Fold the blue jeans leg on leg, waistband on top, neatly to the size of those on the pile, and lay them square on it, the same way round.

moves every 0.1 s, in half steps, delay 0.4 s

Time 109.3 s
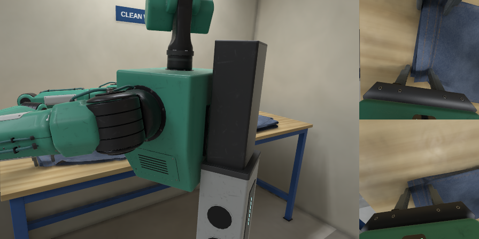C515 R350610510518598493582489557049e432548527 L371610478501598519582489556050e370554374

hold
R503508496
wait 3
R504508498499500498497 L502508499500500500497
R504506500 L503506501
R504506500500500500497 L505506502500500500497
R505506502
R507506501500500500497 L504508500501500502497
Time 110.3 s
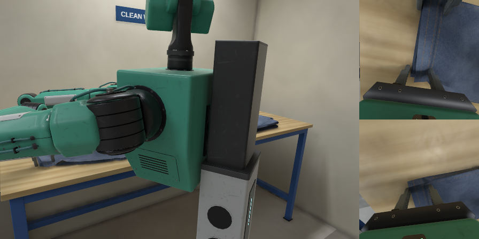C515 R351610509518598494582489556049e432548527 L371610478501598519582489556050e370554374

L505508502
R504506500500500500497 L505506502500500500497
R505506502 L505506502
R505506502500500500497 L505508502498500501497
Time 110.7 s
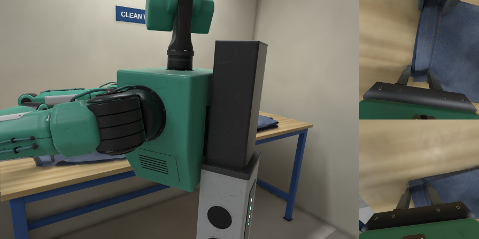C515 R351610510518598494582489556044e433548528 L371610478501598519582488556044e370554374

R507506501 L505508502
R505506502500500500497 L505508502500500500497
R505506502 L505508502
R505508502500500500497 L505508502500500500497
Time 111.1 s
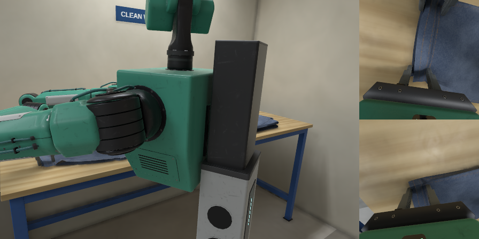C515 R352610510518598494582489556039e433548529 L372610479501598520582488556039e370554375

R505506502 L505506502
R505506502499500498497 L505508502498500501497
R505506502 L505508502
R505506502500500500497 L505508502500500500497
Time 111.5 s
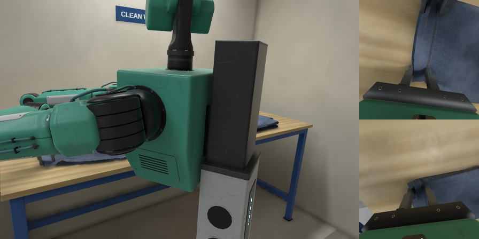C515 R353610511518598494582489557033e434548530 L373610479500598520582488557034e370554375

R508506503 L507508501
R508508503500500500497 L507508501500500500497
R506506503 L507508501
R505506502500500500497 L505508502500500500497
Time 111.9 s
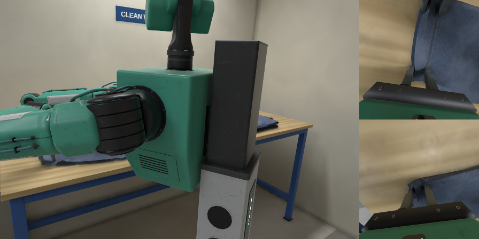C515 R353610511519598494582488557029e434548531 L373610480500598519582489557029e370554376

L504508500
R503508501500500500497 L504508498500500500497
hold
R503508501500500500497 L502508499497500499497
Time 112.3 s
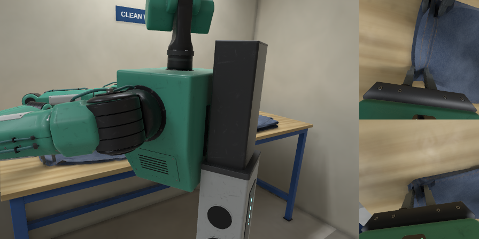C515 R354610512518598494582488557025e435548532 L374610480500598520582489557025e370554376

hold
R503508501500500500497 L501508497500500500497
R503506501500500500490 L504508498500500500490
R504506503 L504508500500500500490
